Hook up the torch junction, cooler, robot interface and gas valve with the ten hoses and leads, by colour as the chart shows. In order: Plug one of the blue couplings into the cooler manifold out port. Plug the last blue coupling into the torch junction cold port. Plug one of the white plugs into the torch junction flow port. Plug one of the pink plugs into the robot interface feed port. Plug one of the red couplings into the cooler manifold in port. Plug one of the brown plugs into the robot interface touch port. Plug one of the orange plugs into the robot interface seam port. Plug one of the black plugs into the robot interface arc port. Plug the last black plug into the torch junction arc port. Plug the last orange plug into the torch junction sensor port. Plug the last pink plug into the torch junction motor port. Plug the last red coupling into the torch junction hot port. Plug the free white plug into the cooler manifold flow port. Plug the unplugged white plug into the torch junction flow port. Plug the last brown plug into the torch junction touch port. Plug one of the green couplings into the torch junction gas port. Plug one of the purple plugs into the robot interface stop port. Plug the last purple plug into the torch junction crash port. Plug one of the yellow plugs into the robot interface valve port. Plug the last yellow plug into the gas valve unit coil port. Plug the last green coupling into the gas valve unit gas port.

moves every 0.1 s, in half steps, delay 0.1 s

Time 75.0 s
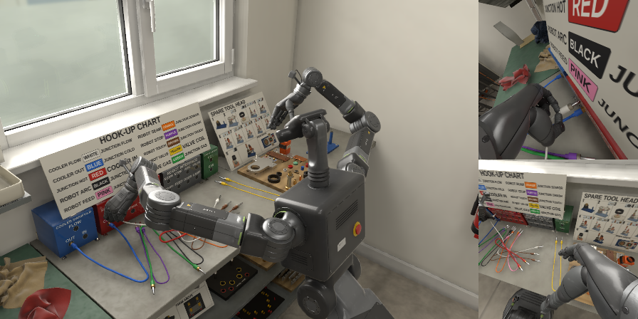C529 R549668623485579440430534563096t515488623i521606624m504606625r487607622l472604602e635671631 L396731548487598511567500575000t517462606i519446609m507455563r490458556l478459551e451678488

L488496509500498502500
L488496511500498502500
L488496511
L486496512
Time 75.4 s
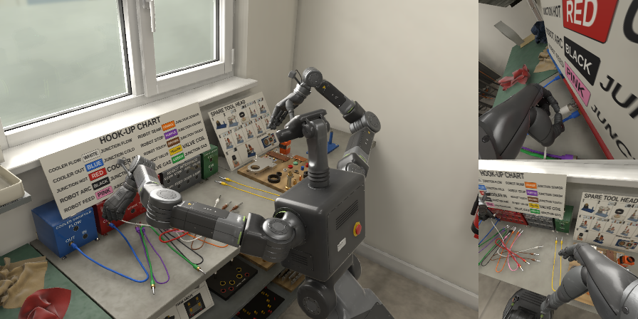C529 R549668623485579440430534563096t515488623i521606624m504606625r487607622l472604602e635671631 L395731549486598511565500576000t517461606i519446609m507455563r490458556l478459551e451678491

L484496512
L486496512
hold
hold
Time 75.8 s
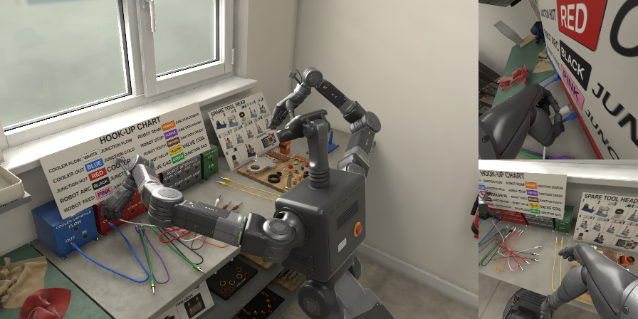C529 R549668623485579441430534563096t515488623i521606624m504606625r487607622l472604602e635670631 L393731550486598512565500576000t517461606i519446609m507455563r490458556l478459551e452679493

hold
hold
L493496506
L487498507
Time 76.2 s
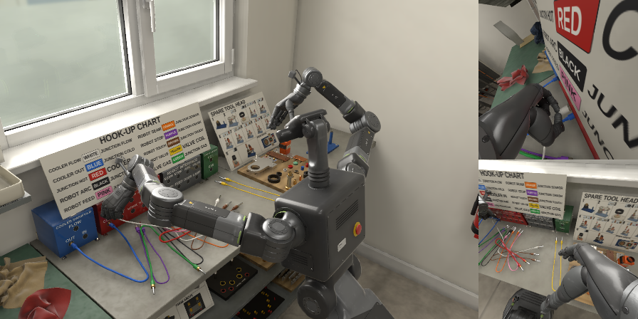C529 R549668623485579440430534563096t515488623i521606624m504606625r487607622l472604602e635670631 L393731551486598512565500576000t517461606i519446609m507455563r490458556l478459551e452679494

L488498509
hold
L491498504
L494498501
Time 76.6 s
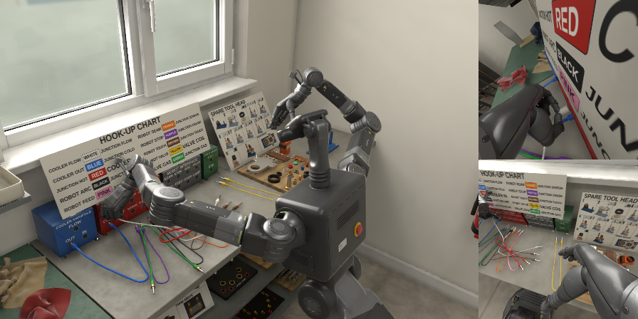C529 R549668623485579441430534563096t515488623i521606624m504606625r487607622l472604602e635670631 L392731551486598511565500576000t517461606i519446609m507455563r490458556l478459551e452679495

L500498498
L503498495500498500500
hold
L503496497
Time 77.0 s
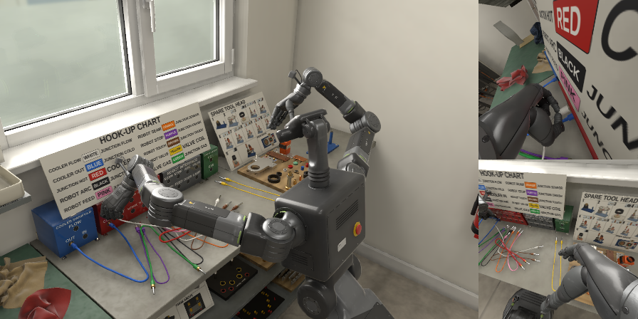C529 R549668624485579440430534563096t515488623i521606624m504606625r487607622l472604602e635670631 L392731551486598512565500576000t517461606i519446609m507455563r490458556l478459551e452679494

L503496497
hold
hold
hold
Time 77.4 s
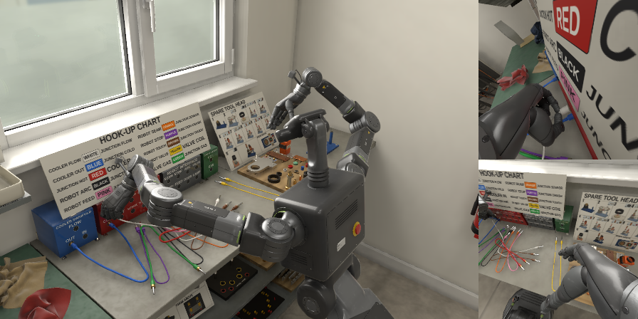C529 R548668624485579440430534563096t515488623i521606624m504606625r487607622l472604602e635671631 L392731551486598512565500576000t517461606i519446609m507455563r490458556l478459551e452679494

hold
hold
hold
hold
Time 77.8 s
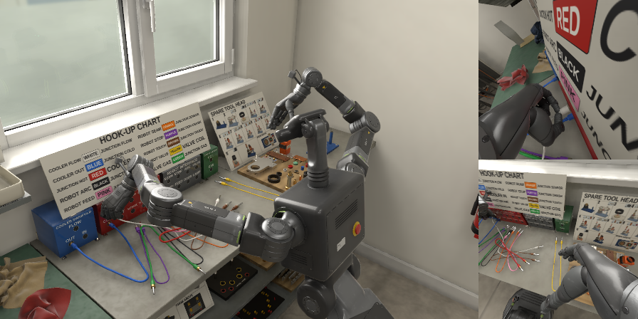C529 R548668624485579440430534563096t515488623i521606624m504606625r487607622l472604602e635671631 L392731551486598512565500576000t517461606i519446609m507455563r490458556l478459551e452679494

hold
hold
hold
hold
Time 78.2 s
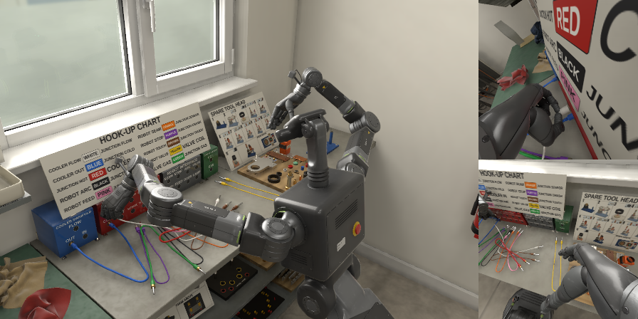C529 R549668623485579440430534563096t515488623i521606624m504606625r487607622l472604602e635671631 L392731551486598512565500576000t517461606i519446609m507455563r490458556l478459551e452679494

hold
hold
hold
hold
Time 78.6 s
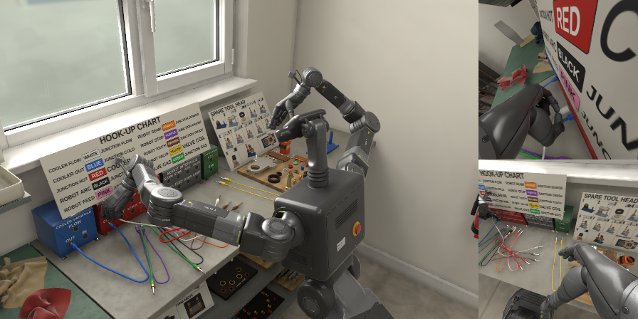C529 R549668623485579440430534563096t515488623i521606624m504606625r487607622l472604602e635671631 L392731551486598512565500576000t517461606i519446609m507455563r490458556l478459551e452679494

hold
L501498496t505475481i506525479r500499500l500499500
L500498498t503484489i504516487m500500503r500500502l500500501
Lt501498498i500500496m500502507r500501503l501501503
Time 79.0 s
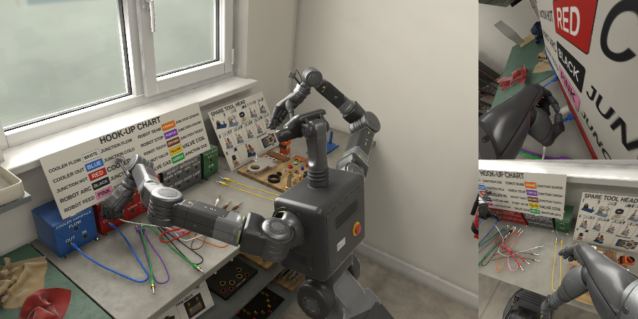C529 R549668623485579440430534563096t515488623i521606624m504606625r487607622l472604602e635671631 L392731551486598512565500576000t517461606i519446609m507455563r490458556l478458551e452679494

Lt501508500i499491499m500501507r500501506l501502505
Lt501509500i499489499r500501505l500501504
Lt501510501i499490500m499500503
L501490498t500505500i500496500r500500502l500500502
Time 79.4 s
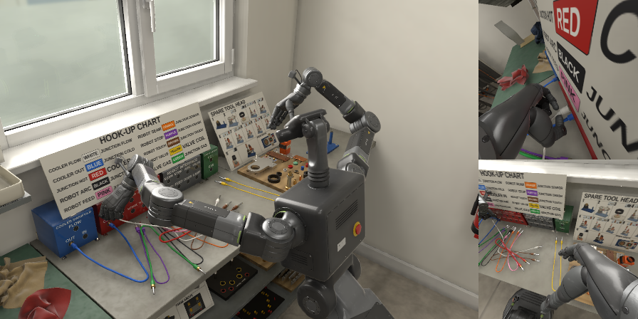C529 R549668623485579440430534563096t515488623i521606624m504606625r487607622l472604602e635671631 L392731551486598511564500576006t518468606i518437607m507457570r490459562l478460556e452679494

L503480495t500501500i500500501m500500504r500500502
L513466487500502502500t500498500r500500502l500500502
L526456479502504501500i500501500r500500502
L546452477502506501500l501500501
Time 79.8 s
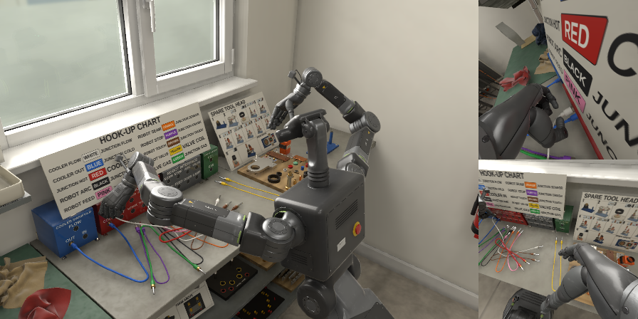C529 R549668624485579440430534563096t515488623i521606624m504606625r487607622l472604602e635671631 L393728550486598511565501576009t518471606i518436608m506457574r490459564l478460558e452677493

L565458478502508500500
L584474488500512502500
L595486502502512501500l500501501
L605498516502512501500e502488489
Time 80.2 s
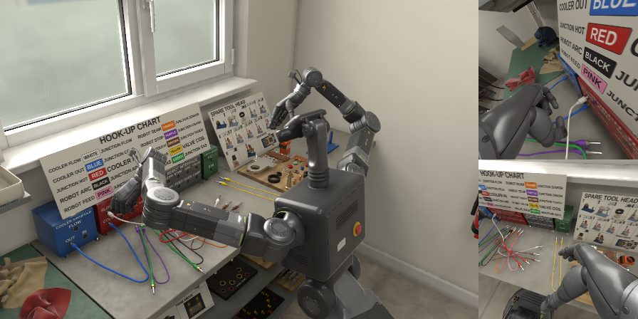C529 R549668623485579440430534563096t515488623i521606624m504606625r487607622l472604602e635671631 L407720547485598514570501572008t518469606i518436608m507457574r490459565l479460559e451672482

L605504526502512500500e508472508
L595510529502512500500e511466520
L580506526502510500500e516462523
L560506517e511476520
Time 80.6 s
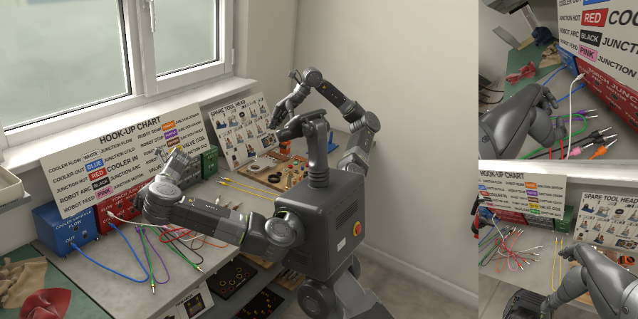C529 R549668623485579440430534563096t515488623i521606624m504606625r487607622l472604602e635670631 L424721551485597517575500566008t518469606i518436608m507457574r490459566l478461560e452667482

L539502509500504500500e508484515
L519504504e502498508
L506498501
hold
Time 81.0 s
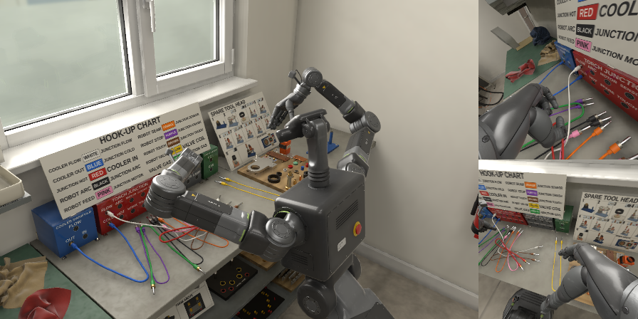C529 R549668624485579440430534563096t515488623i521606624m504606625r487607622l472604602e635670631 L433722554485597517577501564008t518469606i518436608m507457574r490459566l478461560e454664485

hold
B500499500
B500492500
B501478500
L505496503500500500500 B502464500
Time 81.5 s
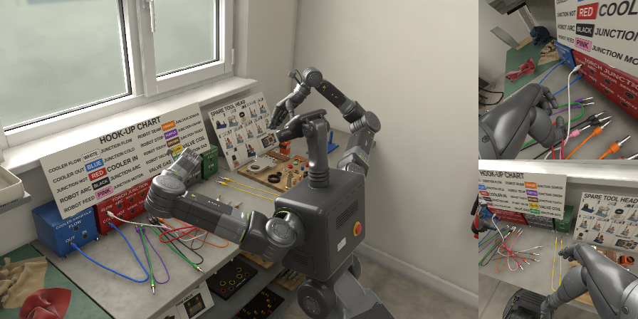C529 R549668624485579441430534563096t515488623i521606624m504606625r487607622l472604602e636670632 L433722554485597517577500564008t518469606i518436608m507457574r490459566l478461560e455664486

B502454501
B502450501
B502454501
B502465500
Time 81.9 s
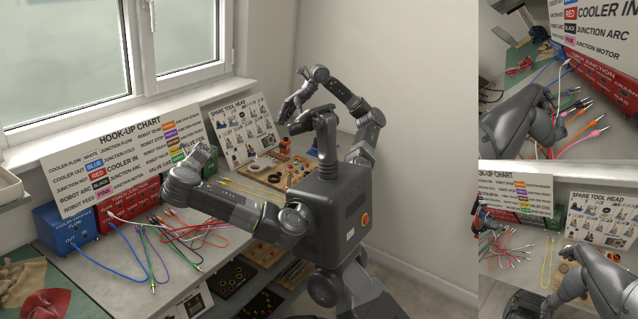C529 R560668639485579440430534563096t515488623i521606624m504606625r487607622l472604602e647671646 L445722569485597517577500564008t518469606i518436608m507457575r490459566l478461560e466664500

B501480500
hold
hold
hold
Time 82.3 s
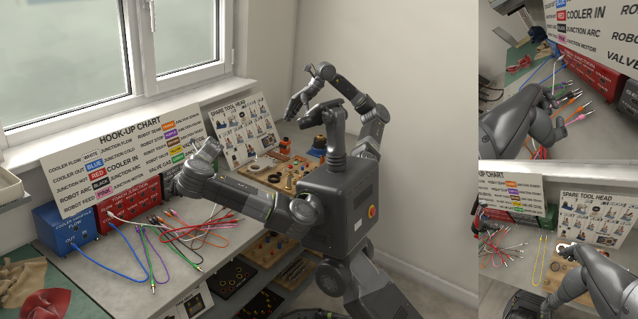C529 R566668647485579440430534563096t515488623i521606624m504606625r487607622l472604602e652670654 L451722577485597517577500564008t518469606i518436608m507457575r490459566l478461560e472664507

hold
hold
hold
hold
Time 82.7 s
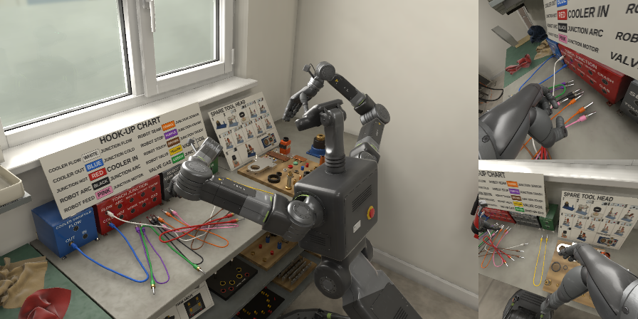C529 R566668646485579440430534563096t515488623i521606624m504606625r487607622l472604602e652671654 L451722577485597517577500564008t518469606i518436608m507457575r490459566l478461560e472664507

L499500494
hold
hold
hold
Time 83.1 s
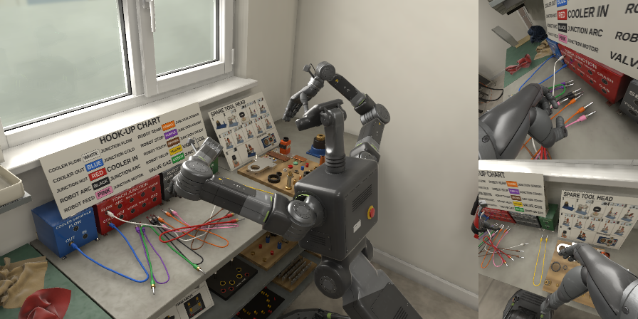C529 R566668646485579440430534563096t515488623i521606624m504606625r487607622l472604602e652670654 L450722577485597517577500564008t518469606i518436608m507457575r490459566l478461560e472664507

L498512500499500502500t500499500i500501500
L494528501497500505500t500496498i500504498m500500498r500500499l501500499
L489552507495500505500t500499499i500501499m499500500r500501500
L486568510494500508500t499500500i500500501l501500500
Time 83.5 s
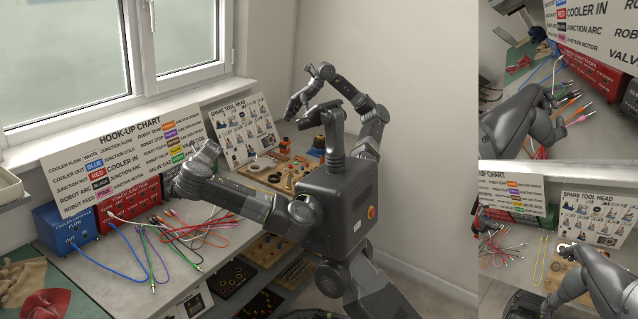C529 R566668646485579440430534563096t515488623i521606624m504606625r487607622l472604602e652670654 L450725577484597516577502564006t518468606i518437607m507457574r490459565l479461560e471665508

L484580512492500510500m500500501r500500501l500500501
L484580510491500513500i500500501
L488572509492500510500
L491560506
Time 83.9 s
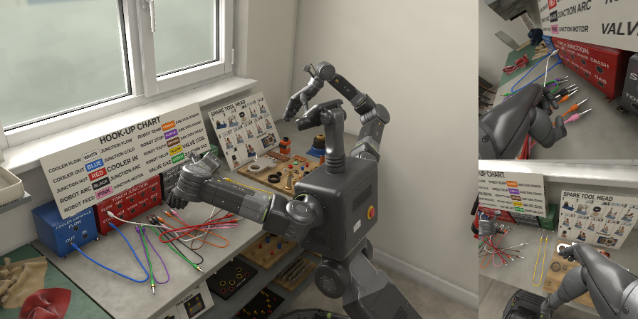C529 R566668646485579440430534563096t515488623i521606624m504606625r487607622l472604602e652670654 L447739579478597511576510564006t517468606i518437608m506457574r490460566l479461560e471672516

L497542503
L502528501
L510514506503500497500
L515506511505500495500
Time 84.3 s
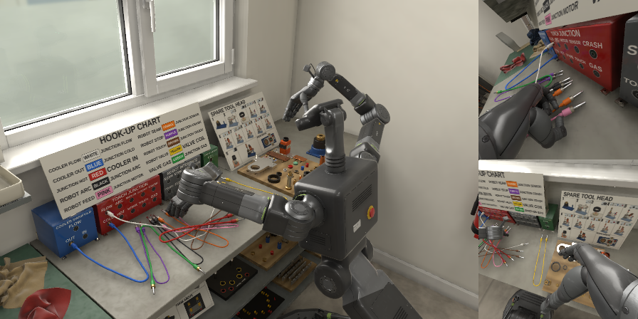C529 R566668646485579440430534563096t515488623i521606624m504606625r487607622l472604602e652670654 L446749581476597509576513564006t517468606i518437608m506457574r490460566l479461560e471678520

L518502514508500492500
L517504512510500489500
L512506507510500489500
L506506501510500489500
